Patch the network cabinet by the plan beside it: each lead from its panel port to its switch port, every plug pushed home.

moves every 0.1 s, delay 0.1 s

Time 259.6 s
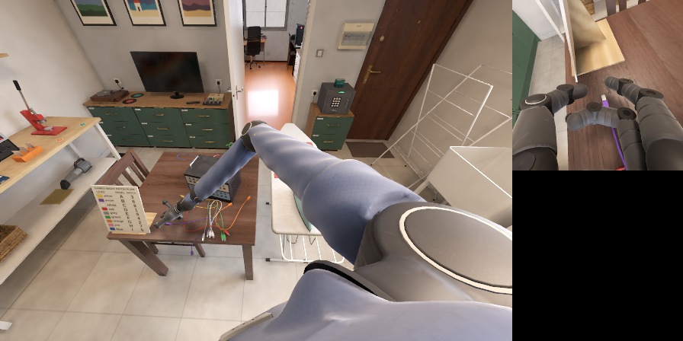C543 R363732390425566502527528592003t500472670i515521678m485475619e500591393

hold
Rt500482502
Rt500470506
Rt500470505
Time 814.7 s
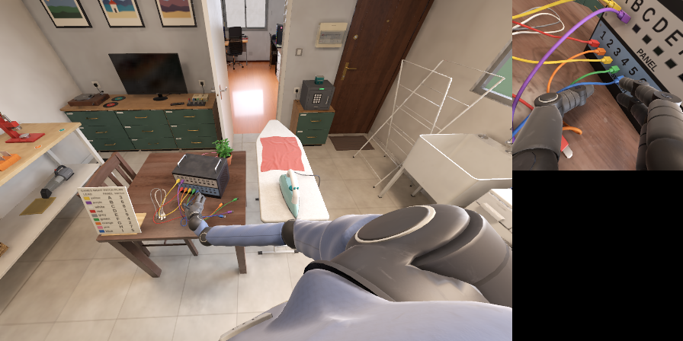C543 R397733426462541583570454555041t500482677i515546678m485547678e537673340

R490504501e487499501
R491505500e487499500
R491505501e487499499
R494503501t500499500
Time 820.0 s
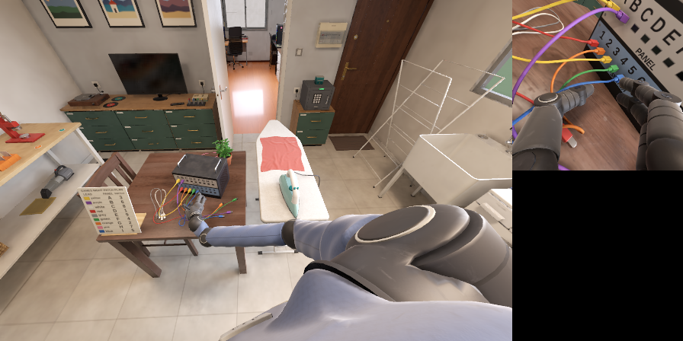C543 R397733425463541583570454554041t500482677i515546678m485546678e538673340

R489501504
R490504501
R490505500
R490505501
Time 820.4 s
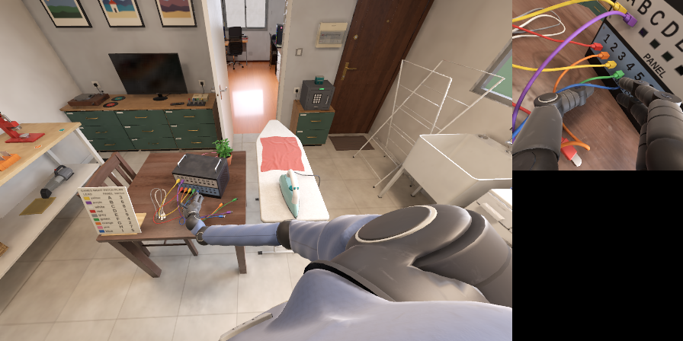C543 R393735427463541583570454554041t500482677i515546678m485546678e533673340

R494503502e492498502
R499500503
R502498504
R502498504
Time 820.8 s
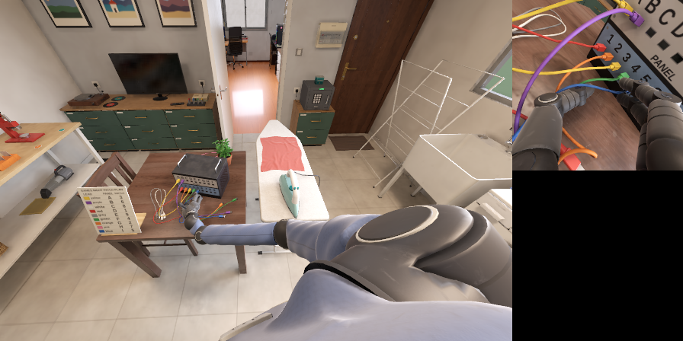C543 R392736428463541583570454554041t500482677i515546678m485546678e532673340

hold
R500498501
R500499501
R501498501
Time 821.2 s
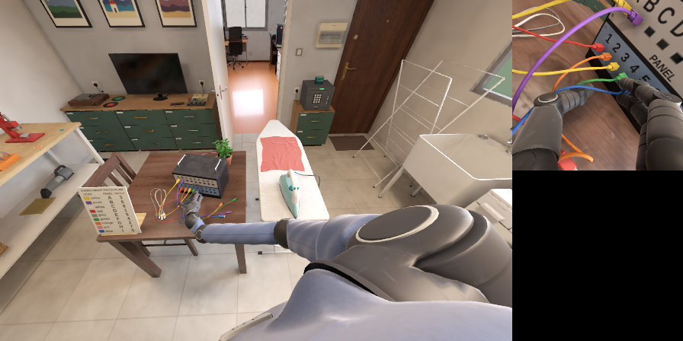C543 R392736430463541583570454554041t500482677i515546678m485545678e532672341

R502498500m500502501
R503498500i500501500m500504501
R503498500i500503500m500506501
R503497501i500504500m500507501
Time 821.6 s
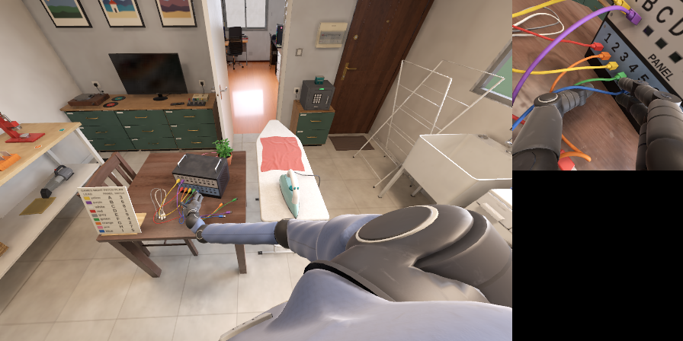C543 R393736430463541583570454554040t500482677i515545678m485545678e533672341

R502497502i500505501m500508501
R501498504i500507501m500509501
R500498505
R500498506
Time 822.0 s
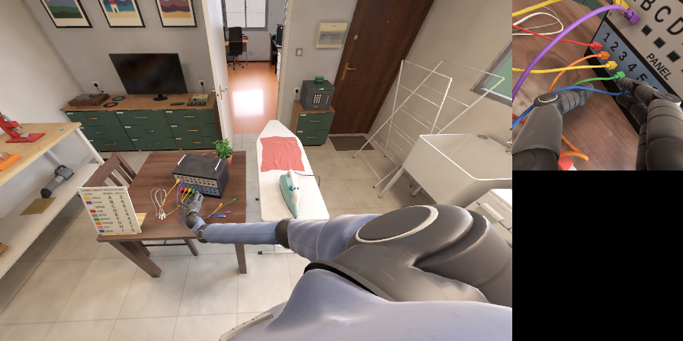C543 R393735430463541583570454554041t500482677i515545678m485546678e533673341

R501498507
R502499507i500502500m500501499
R503498508i500503500m500502499
Ri500506501m500505499
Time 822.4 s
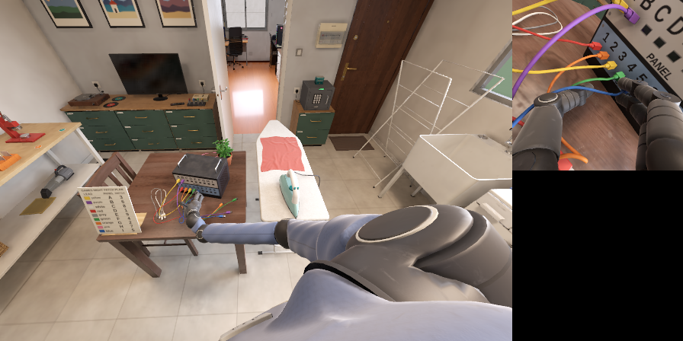C543 R393735431463541584571454554037t500482677i515542677m485542677e533672341

R502497506i500511502m500510500
R501497506i500514501m500515501
R500497506i500516501m500515501
R499498505
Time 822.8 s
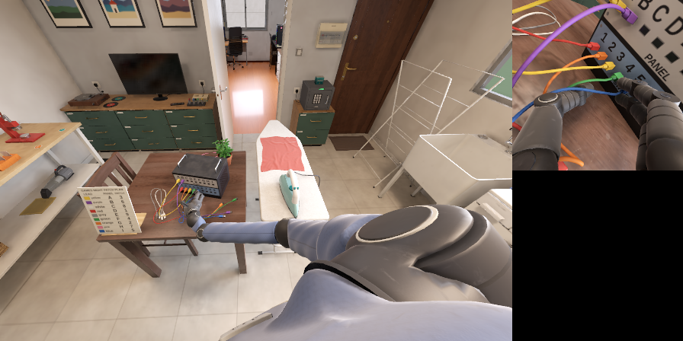C543 R393735431463541583570454554039t500482677i515544678m485544677e533672341

Ri500503501m500503502
R500499506i500504501m500504502
R501500505i500506502m500503503
Ri500510502m500506502
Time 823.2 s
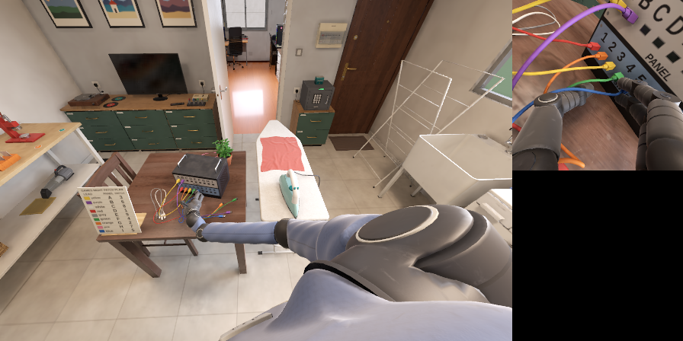C543 R393735432463540584571454553038t500482677i515543678m485543678e532672341

R502500505i500512502m500509502
R502499505i500514501m500512501
hold
hold
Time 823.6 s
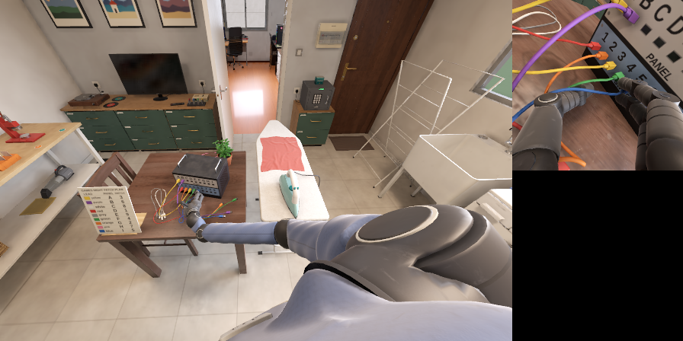C543 R393736431463540584570454554040t500482677i515545678m485545679e532673341

R502498506
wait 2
R500498498e501498503
R499497491e502499501
R506492487i500499499m500500498e511501501
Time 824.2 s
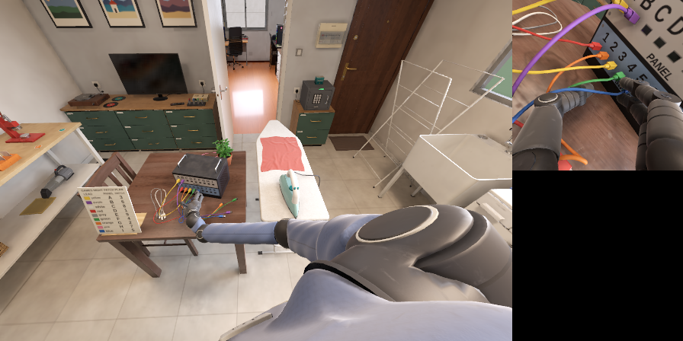C543 R393736430463541583570454554047t500482677i515554679m485550680e533672341

R513487486i500492498e519501501
R517491484i500492499m500494498e521502500
R516497484e516502498
R510502488m500499500
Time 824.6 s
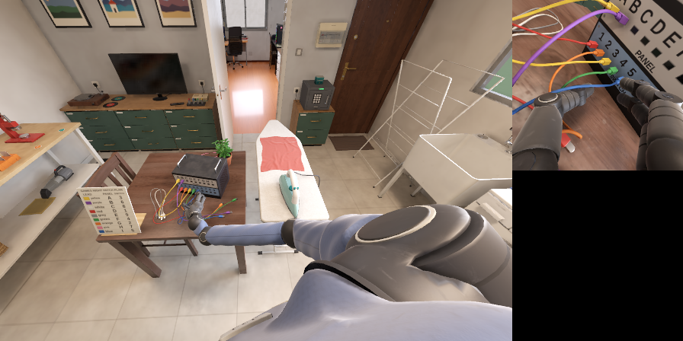C543 R399733423462541583570454555042t500482677i515547678m485547677e541673341

R504501495
hold
hold
hold
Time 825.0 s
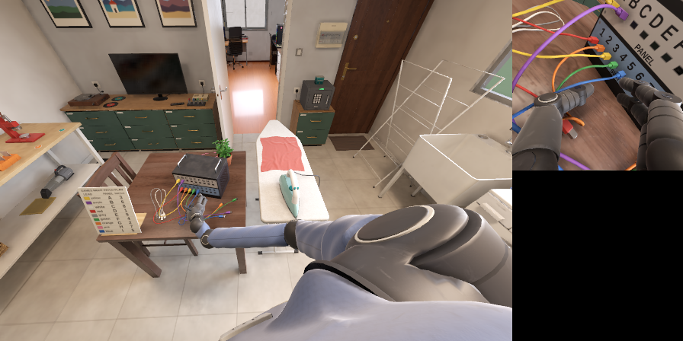C543 R400734422462541583570454554042t500482677i515547678m485546678e542673340

hold
R502494498
R504488496500500498500
R508479494501500497500
R511472492501499494500e513493512
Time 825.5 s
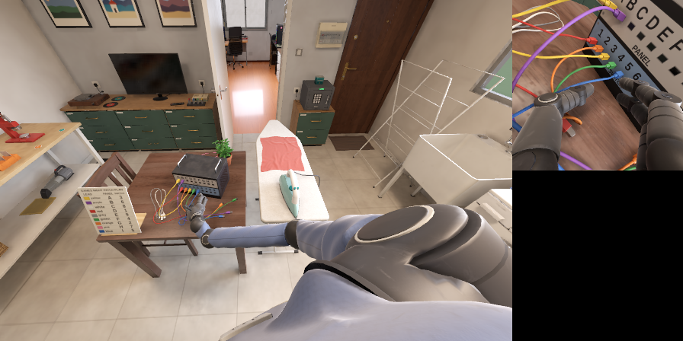C543 R402731422463542583569453554042t500482677i515547678m485546678e545673341

R513475493501497485500e510488519
R513481496501495475500e502483525
R511489497501494471500e495481526
R509494499500493470500e491480526
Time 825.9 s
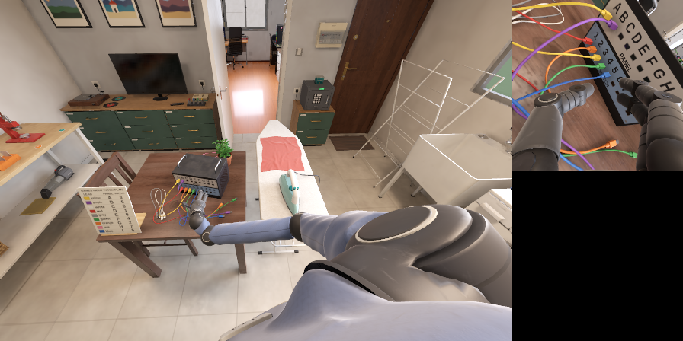C543 R407722419470549582552436557042t500482677i515547678m485546678e547666351

R507498500499492470500e490481524
R507498500498492470500
R508499500497491470500
R507499500495490470500
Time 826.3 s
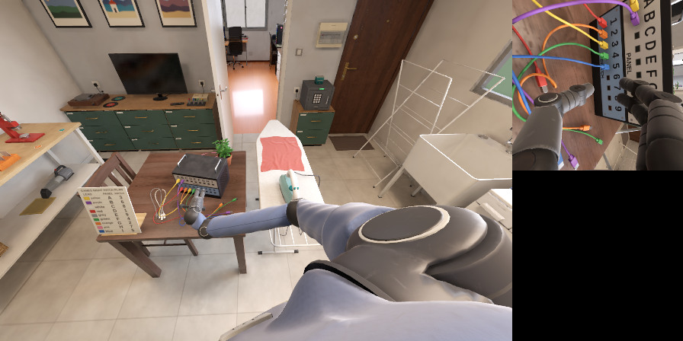C543 R412722420484559579514422561042t500482677i515547678m485546678e543658361

R508499500494490471500
R507498500493489472500
R508499500492488472500
R508499500491488473500
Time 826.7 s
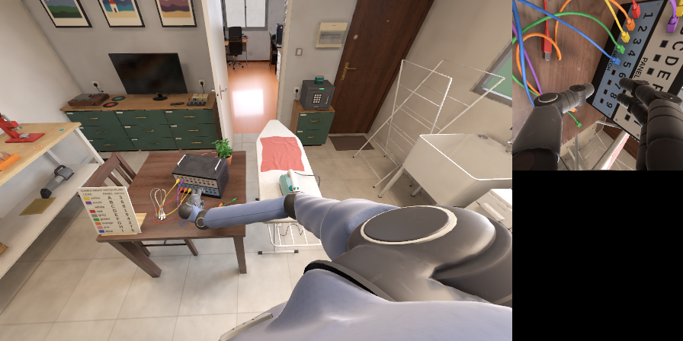C543 R415723420498569573472430566042t500482677i515547678m485546678e541656362

R508499500490487474500
R507500500490487475500
R507500500489486476500
R507500500488486476500
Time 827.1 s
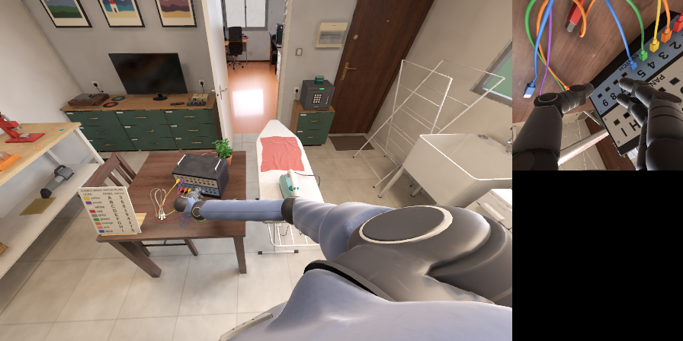C543 R419723421513576564437456564042t500482677i515547678m485546678e537661357

R507499500488487479500
R506499500490489482500
R504500499493492488500
R502499500496496492500
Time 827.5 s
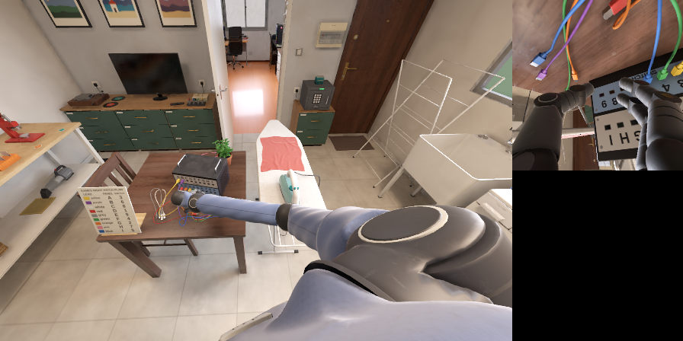C543 R422724421525580555417488555042t500482677i515547678m485546678e532664353

R501498499498498496500
hold
hold
hold
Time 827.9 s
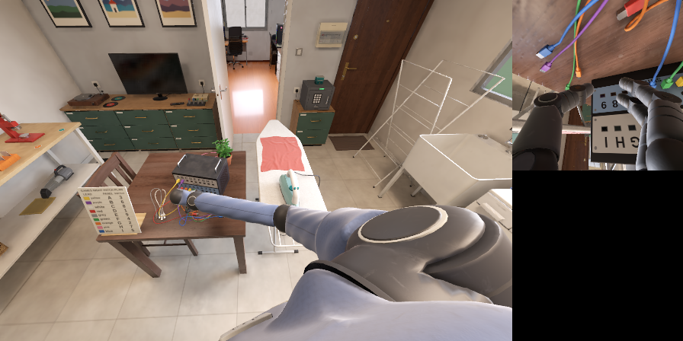C543 R423724421527580554415493553042t500482677i515547678m485546678e531664352

Rt500485500i500488501m500488501
Ri500489502m500483498
Rt500485500i500489502m500481497
Rt500488500i500488501m500482496
Ri500487499m500482494
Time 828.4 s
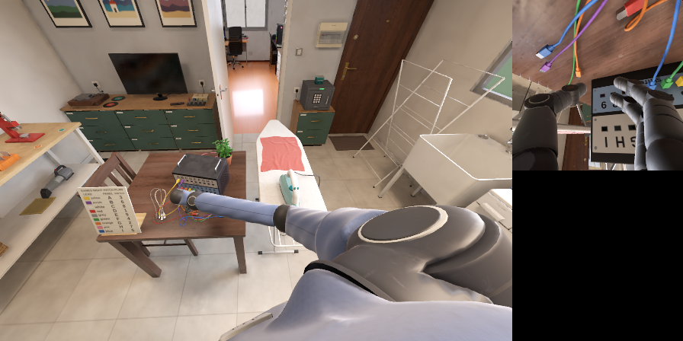C543 R423724421527580554415493553043t500466677i515535680m485529676e531664352

Ri500486499m500483494
Ri500487498m500483493
Rm500484492
Rm500484491
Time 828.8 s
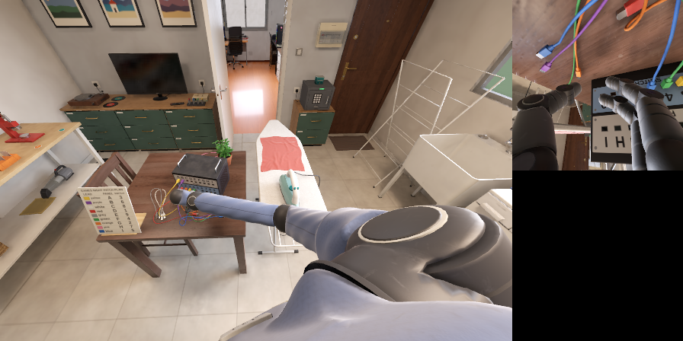C543 R423724421527580554415493553031t500460677i515520679m485508669e531664352

Rm500485491
Rm500486490
Rm500486489
Rm500487488
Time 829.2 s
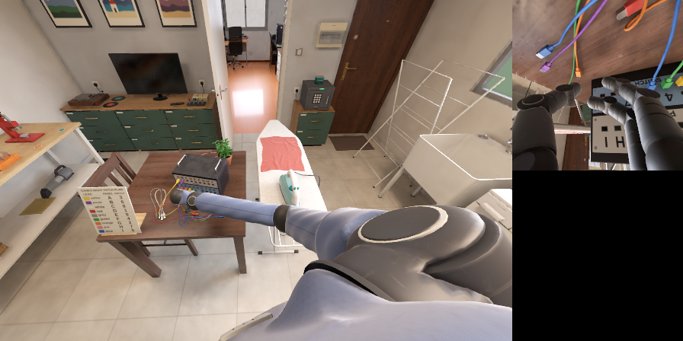C543 R423724421527580554415493553021t500460677i515517678m485490657e531664352

Rm500488488
R500499499m500490488
Rm500493490 B500501500
R501498499m500496492 B501502499
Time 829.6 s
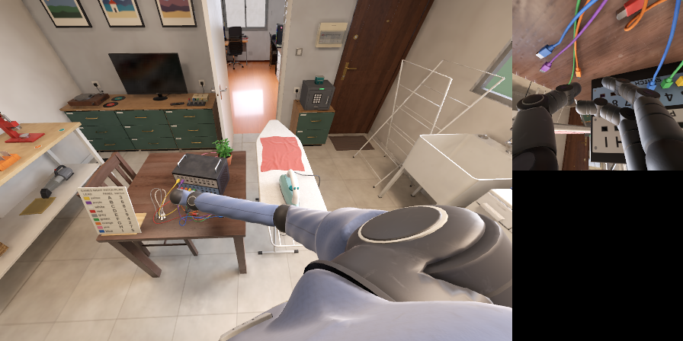C543 R423724421527580554415493553014t500460677i515517678m485476643e531664352

Rm500498493
R501499499t500505497m500499494 B501502499
R502499498t500504498m500500494 B501502500
Rt500503498m500500494 B501503499
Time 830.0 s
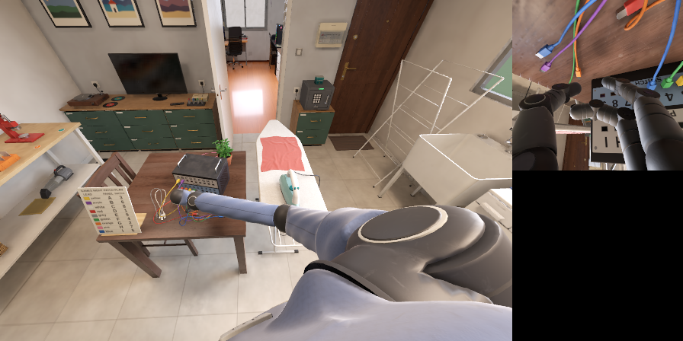C543 R424724421527580554415493553010t500462675i515517678m485473634e532664352

R501498499t500502498m500500494 B501503499
R502498499t500502498m500500494 B502503499
R502498499t500503498m500501494 B502503499
R502499499t500503497m500501494 B502504499
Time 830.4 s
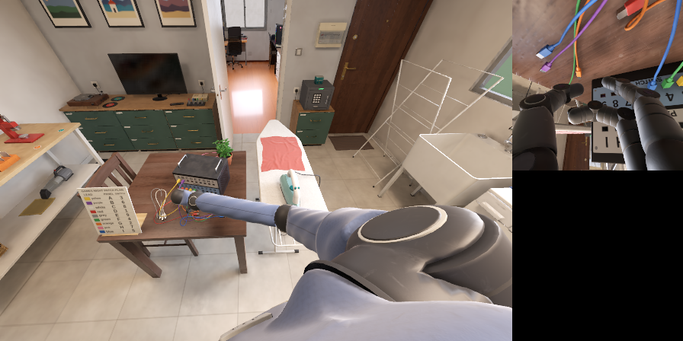C543 R424724421527580554415493553007t500465673i515517678m485474626e532664352

R503499499500499500500t500504497m500501494 B502505499
R503498499t500504497 B502505499
R503498499 B502505498
R504499499 B502505498
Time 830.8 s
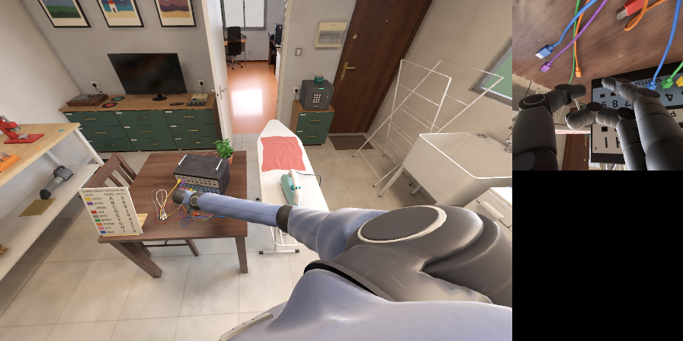C543 R426724421526580554415493552003t500470669i515517678m485475620e534664352

R505499499 B503506498
R504499499 B503506498
R503499499 B503506498
R504498498500499500500 B503507498
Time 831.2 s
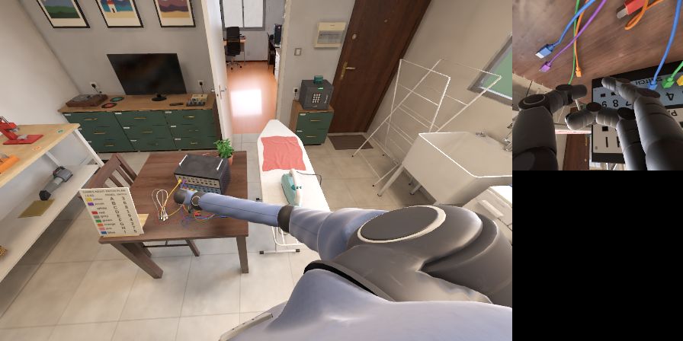C543 R427724421526580554415493552002t500471669i515517678m485475619e535665352

R505498498 B503507498
R505499498 B503507498
R505499499 B504508498
R505498499 B504508498
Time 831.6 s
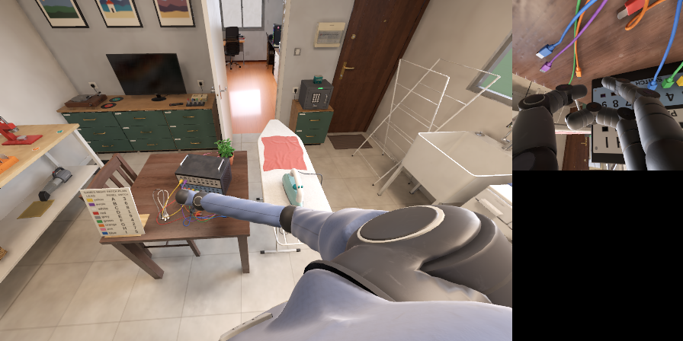C543 R429724421526580554414493551002t500471669i515517678m485475619e538665352

R504498499 B504508497
R505498499500499500500 B504509497
R506498499 B504509497
R506498499 B504509497
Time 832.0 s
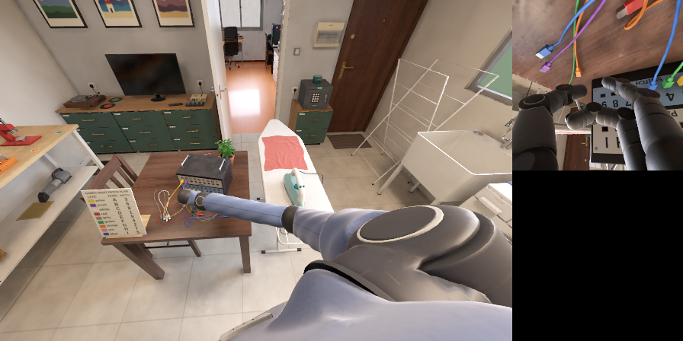C543 R432724421525580554414493550002t500471669i515517678m485475619e540665351

R507499499 B504509497
R507499499500499500500 B504510497
R507499499 B505510497
R506498499 B505511497
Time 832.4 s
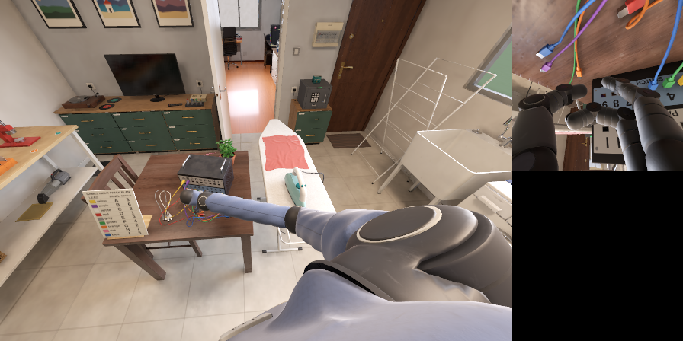C543 R434724421525580554413493550002t500471669i515517678m485475619e543666351

R506499499 B505511497
R507498499 B505511497
R508498500501499500500 B505511497
R508499500 B505511496
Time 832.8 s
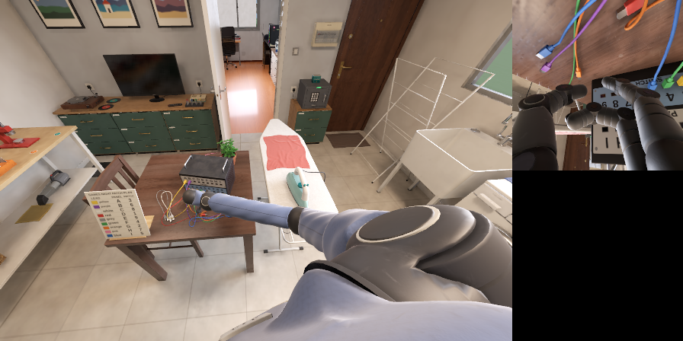C543 R437724421524580554413493549002t500471669i515517678m485475619e547666351

R508499499500499500500 B505511496
R507498499 B506512496
R507498499500499499500 B506512497
R507499499 B506512496
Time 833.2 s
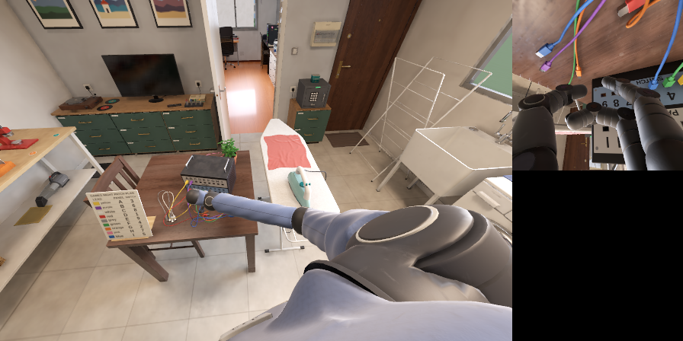C543 R440724422523580555413493548002t500471669i515517678m485475619e550666350

R508499499 B506513496
R510499499500499500500 B506513496
R509498499 B506513496
R508498500 B506513496
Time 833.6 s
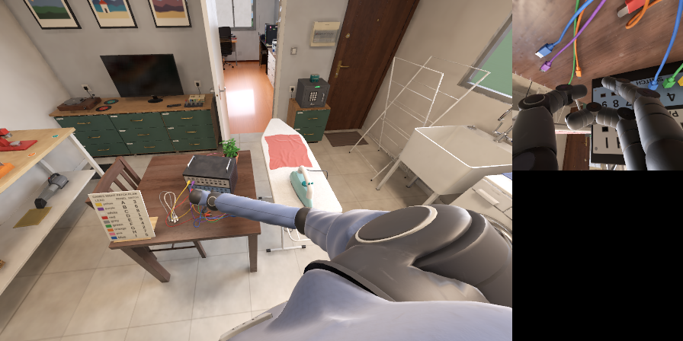C543 R445724422523580555412494547002t500471669i515517678m485475619e554666350

R508499500 B506514496
R509499499500499500500 B506514496
R509498499 B506514496
R509498499501499500500 B507514496
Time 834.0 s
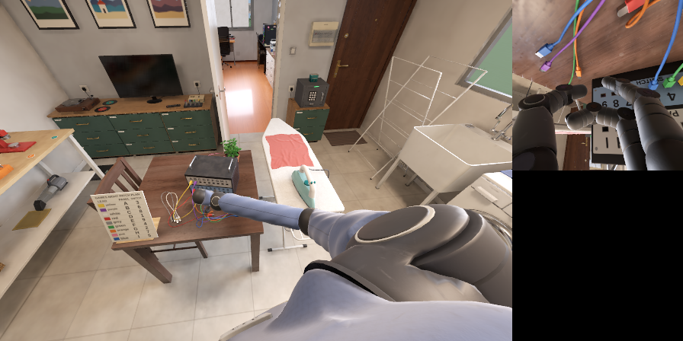C543 R448724422523580555412493546002t500471669i515517678m485475619e558667349

R509498500501499500500 B507514495
R510499500500499500500 B507515495
R510499500 B506515496
R509499499500499500500 B507515496
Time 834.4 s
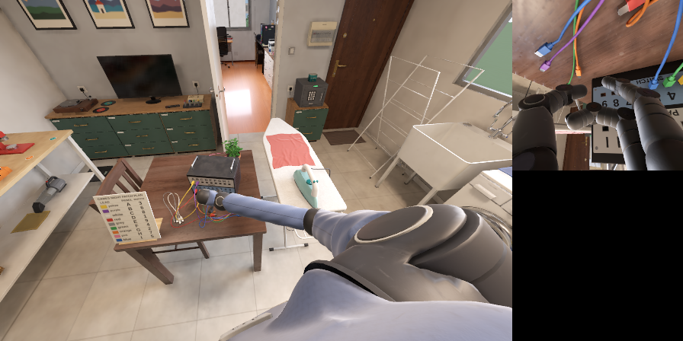C543 R452724422522580556411493545002t500471669i515517678m485475619e562666348

R509498499 B507515495
R510498500500499500500 B507515495
R510499500 B507515495
R510499500500499500500 B507515495
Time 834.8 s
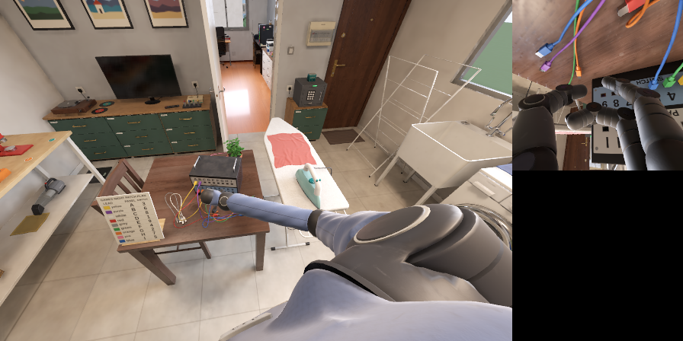C543 R456724423521580556410493544002t500471669i515517678m485475619e566667347

R510499500 B507515495
R510498500501499500500 B507516496
R511498500 B507516495
R510498500500499499500 B508516495
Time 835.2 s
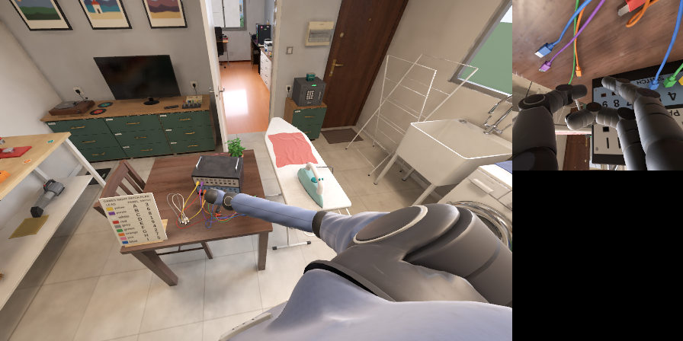C543 R460724423520580556410493542002t500471669i515517678m485475619e571666346

R510499500 B508516495
R510499500500499500500 B507516495
R511498500 B507516495
R511497500501499500500 B508516495
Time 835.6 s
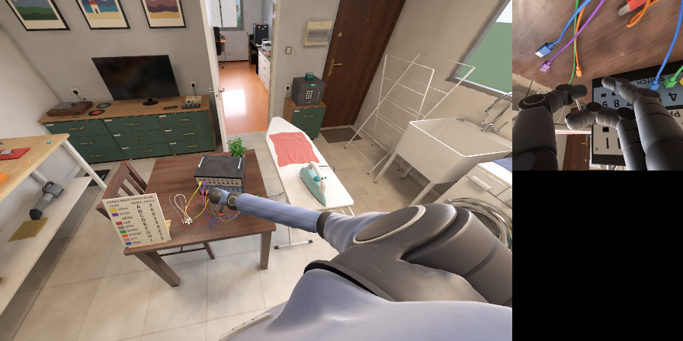C543 R465724424519580556409493541002t500471669i515517678m485475619e575666344

R511499500500499500500 B508516495
R511500501500499500500 B508517495
R510499500500499500500 B507517495
R510497501 B507517495
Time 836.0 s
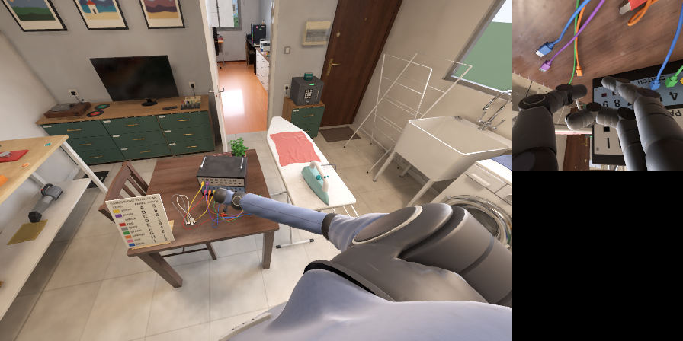C543 R469724424519580557409493540002t500471669i515517678m485475619e579666343

R511498500500499500500 B508517495
R511499500 B508516495
R511499501500499500500 B508516495
R511499501501499500500 B508517495
